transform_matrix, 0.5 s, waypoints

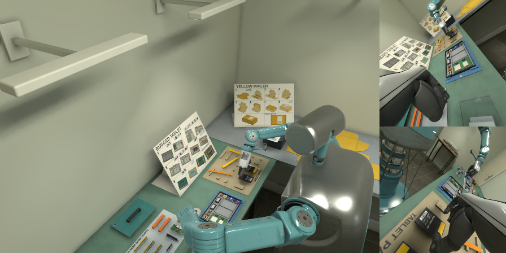R 428 -241 35, 0 0 -100, -2 100 0, 34, tips 15 13 110, 15 81 111, 6 43 74. L 457 219 71, 0 0 -100, -42 91 -1, 0, tips 21 -44 80, 17 -47 124, 6 -43 74. Base. Camera 14 922 1145, 46 -70 -55, -84 -54 -2
right matrix: -1.000 -0.019 0.002 0.428 -0.019 1.000 -0.002 -0.241 -0.002 -0.002 -1.000 0.035; gripper: 0.034; thumb: 0.015 0.013 0.110; index: 0.015 0.081 0.111; middle: 0.006 0.043 0.074
left matrix: -0.906 -0.423 0.005 0.457 -0.423 0.906 -0.003 0.219 -0.003 -0.005 -1.000 0.071; gripper: 0.000; thumb: 0.021 -0.044 0.080; index: 0.017 -0.047 0.124; middle: 0.006 -0.043 0.074
base: 0.000 0.000 0.000

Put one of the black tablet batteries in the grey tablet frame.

right matrix: -1.000 -0.019 0.002 0.424 -0.019 1.000 0.000 -0.244 -0.002 0.000 -1.000 0.029; thumb: 0.015 0.013 0.111; index: 0.015 0.081 0.112
left thumb: 0.021 -0.044 0.081; index: 0.017 -0.048 0.124
